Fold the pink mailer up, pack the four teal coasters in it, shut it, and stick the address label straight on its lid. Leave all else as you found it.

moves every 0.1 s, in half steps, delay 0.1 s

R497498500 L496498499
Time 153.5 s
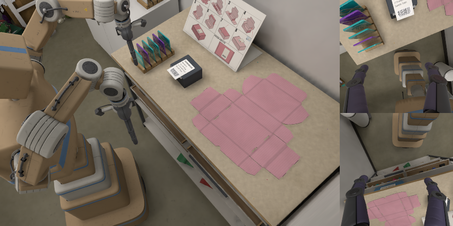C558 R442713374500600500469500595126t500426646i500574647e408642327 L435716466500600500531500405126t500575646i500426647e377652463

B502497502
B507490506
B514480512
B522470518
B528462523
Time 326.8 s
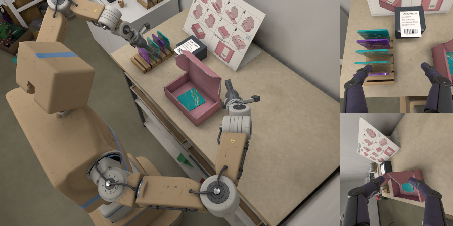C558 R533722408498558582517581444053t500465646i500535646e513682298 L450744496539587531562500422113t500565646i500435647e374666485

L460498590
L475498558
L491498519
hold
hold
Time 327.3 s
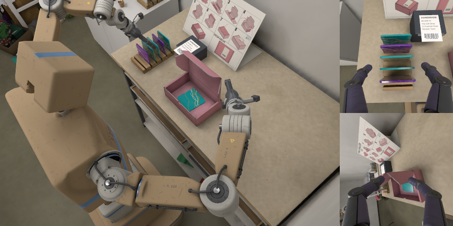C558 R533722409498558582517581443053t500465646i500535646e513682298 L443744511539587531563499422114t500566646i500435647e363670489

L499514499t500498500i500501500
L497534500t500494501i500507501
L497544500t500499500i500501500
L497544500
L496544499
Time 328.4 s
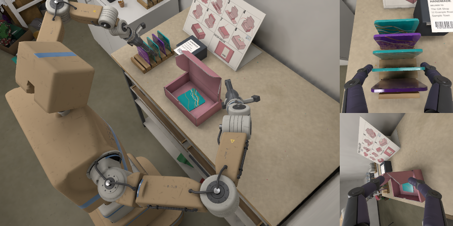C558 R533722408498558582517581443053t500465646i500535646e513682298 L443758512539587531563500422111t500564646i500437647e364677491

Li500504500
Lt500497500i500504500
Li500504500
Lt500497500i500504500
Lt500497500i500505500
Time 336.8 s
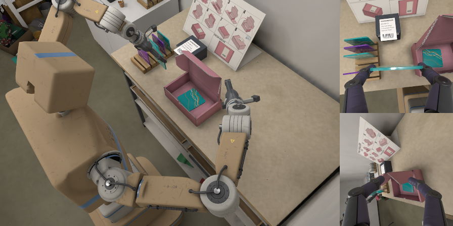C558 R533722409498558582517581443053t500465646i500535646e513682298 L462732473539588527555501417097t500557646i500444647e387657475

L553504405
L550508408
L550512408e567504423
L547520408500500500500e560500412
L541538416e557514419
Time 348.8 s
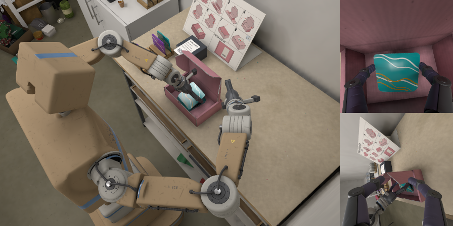C558 R533722408498558582517581444053t500465646i500535646e513682298 L499768443539589526555500416097t500558646i500445646e425684442

L500528503t500498500i500504500
L497508500t500501500i500499500
Lt500503500i500497500
Lt500505500i500495500
Lt500506500i500491500
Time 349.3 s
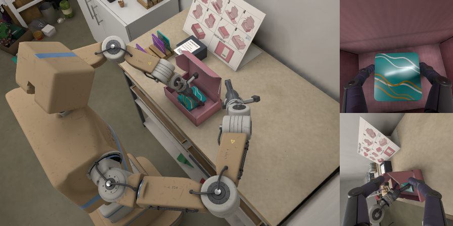C558 R533722408498558582517581443053t500465646i500535646e513682298 L500774444539588526555500416101t500560646i500443646e426691442

Lt500503500i500494500
hold
Lt500499500
hold
L493490499
L480458490500496500500
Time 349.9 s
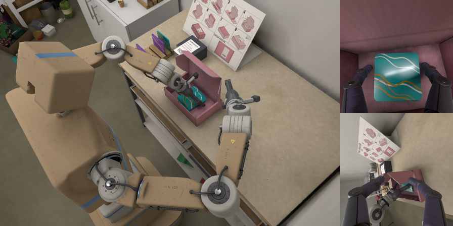C558 R533722408498558582517581444053t500465646i500535646e513682298 L500774444539588526555500416112t500565646i500436646e426691442

L465424482500494500500
L450408484501492499500
L440410495501492499500
L430416512501492499500e465430536
L424430531501492499500e457424536
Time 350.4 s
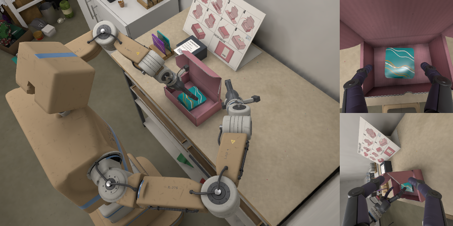C558 R533722408498557582517581444053t500465646i500535646e513682298 L490755441539588528559500419112t500565646i500436646e421678448

L419450551501494501500e446432548
L420468568e440456561
L426480579
L434486586500498500500i500499500
L440488591
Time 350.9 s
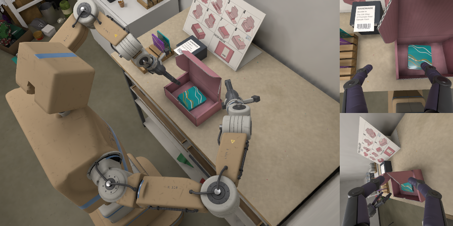C558 R533722408498558582517581443053t500465646i500535646e513683298 L471745457539587530562500421112t500565646i500436646e406663463

L444490595
L454494599501500501500
L464496600
L473498605
L482498604
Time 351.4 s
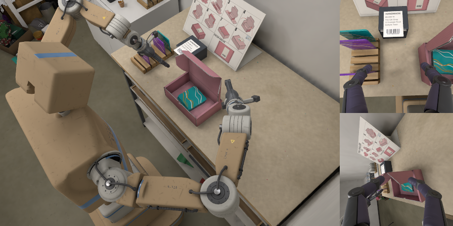C558 R533722408498558582517581444053t500465646i500535646e513683298 L460744482539587531562500421113t500565646i500435646e387664479

L489498605501498499500e466516523
L496496604e478514515
L506496604e495516509
L511496607t500501500
L520496601501498499500
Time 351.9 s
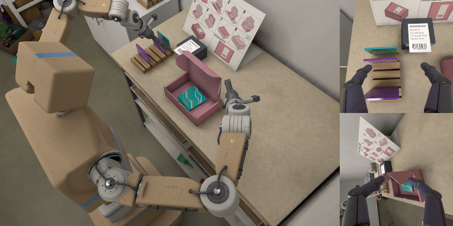C558 R533722408498558582517581443053t500465646i500535646e513683298 L459744510539587531562500422113t500565646i500435646e379669485

L522496592
L515496559
hold
L499496499
L498496496
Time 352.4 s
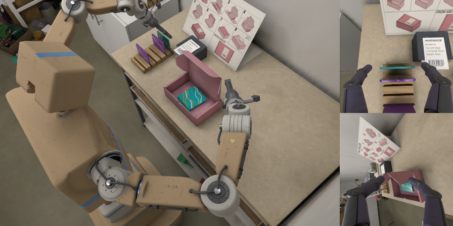C558 R533722409498558582517581443053t500465646i500535646e513683298 L462744526539587531563500422114t500566646i500435646e384672484

hold
hold
hold
L497516497t500499500i500501500
L496536499
L496546499
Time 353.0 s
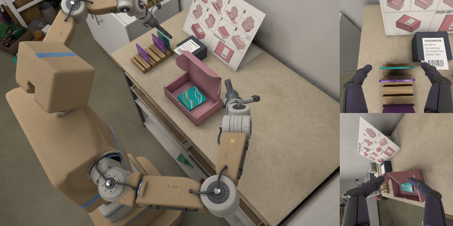C558 R533722409498558582517581443053t500465646i500535646e513683298 L462745526539586532563500422114t500566646i500435646e384673484

L496544499
L496544499
L496540499
L496522499
L497508497
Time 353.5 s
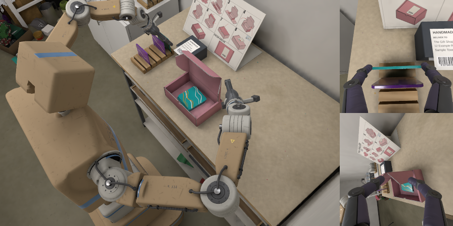C558 R533722409498558582517581443053t500465646i500535646e513683298 L462757526539587532563500423112t500565646i500436646e385679486

hold
Lt500496500i500505500
hold
Lt500496500i500505500
Lt500497500i500506500
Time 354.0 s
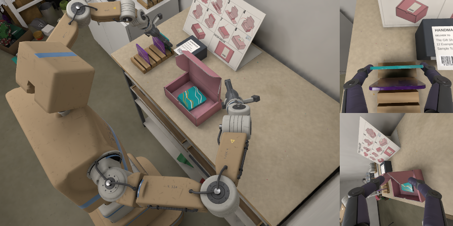C558 R533722409498558582517581443053t500465646i500535646e513683298 L462758526539587532563500423105t500562646i500440646e385680486

Li500506500
Lt500498500i500506500
Lt500499501i500504501
Lt500495501i500509501
Lt500491501i500514501
hold
L497492497t500489500i500516500
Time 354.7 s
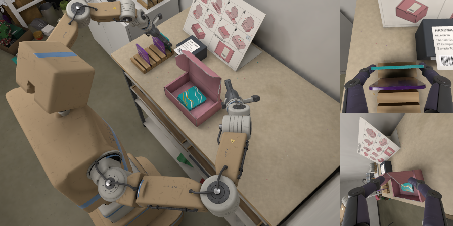C558 R533722409498558582517581443053t500465646i500535646e513683298 L462758526539587532563500423097t500559646i500445647e385680486

L497462497
L499428499t500490501
L499408499
L497410497
L497408497
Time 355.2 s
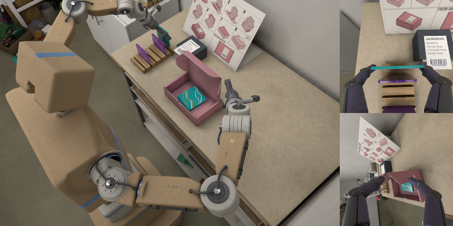C558 R533722409498558582517581443053t500465646i500535646e513683298 L462744526539586532563500422097t500559646i500446646e384674485

L499414499
L499446499
hold
L496496499
hold
